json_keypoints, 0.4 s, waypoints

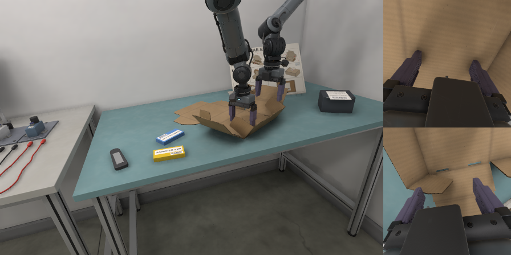R 340 -124 97, 5 0 -100, 100 0 5, 94. L 381 17 15, 0 0 -100, -100 0 0, 94. Base. Camera -117 733 408, 69 -58 -43, -68 -73 -10
{"right": {"points": [333.5, -123.9, 217.2, 282.9, -123.7, 94.3, 396.8, -123.5, 100.4]}, "left": {"points": [381.0, 17.6, 134.8, 324.2, 17.3, 14.8, 437.9, 17.7, 14.8]}, "base": [0.0, 0.0, 0.000]}

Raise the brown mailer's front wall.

{"right": {"points": [367.1, -123.4, 209.1, 318.4, -122.8, 85.5, 432.1, -124.5, 93.2]}, "left": {"points": [378.0, 20.6, 144.8, 320.4, 20.2, 25.1, 434.4, 21.6, 24.5]}, "base": [-0.1, 0.4, 0.000]}
